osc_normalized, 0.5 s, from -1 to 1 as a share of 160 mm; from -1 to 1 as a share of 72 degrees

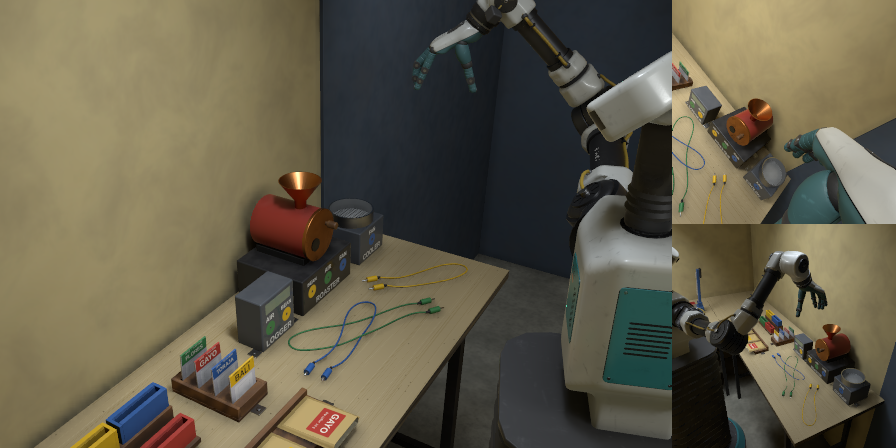R 316 -587 1333, 0 1 -100, 100 0 0, 96, tips 15 -12 123, 21 106 124, 4 106 125, -13 107 122, -28 104 102. Base. Camera 224 895 1782, 19 -86 -47, -98 -22 0

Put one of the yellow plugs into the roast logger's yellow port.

[0.007, 0.021, 0.007, -0.002, 0.000, 0.000, -1.00, 0.000, 0.000, 0.000, 0.000, 0.000, 0.000, 0.000, 0.000, 0.000, 0.000, 0.000, 0.000, 0.000, 0.000, 0.000, 0.002, 0.002, 0.000]
